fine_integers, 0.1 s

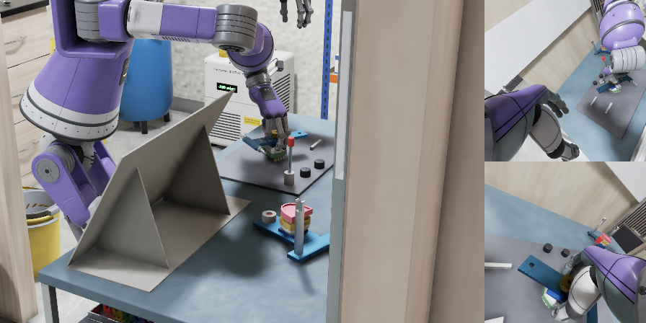R 435 -31 56, 0 0 -100, 56 -83 0, 56, tips 15 11 124, 24 82 125, 6 83 125, -10 40 66. L 448 264 293, 0 0 -100, -70 71 0, 58, tips 14 -10 124, 23 -83 126, 6 -83 125, -10 -40 66. Base. Camera 647 -1857 798, -15 90 -40, 99 16 0
43467,-3090,5575,-30007,-9238,-29,5648,1486,1117,12423,2401,8249,12514,620,8281,12516,-1008,4038,6589,44830,26374,29330,-11966,29023,17,5794,1441,-1036,12438,2332,-8320,12562,641,-8341,12499,-1007,-3990,6599,0,0,0

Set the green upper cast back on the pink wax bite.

43446,-3103,5548,-30005,-9237,-33,5566,1489,1307,12423,2403,8108,12515,622,8133,12514,-1008,4038,6599,44822,26467,29267,-11970,29029,21,5852,1445,-1042,12439,2332,-8402,12558,638,-8344,12495,-1009,-4012,6573,-1,8,0
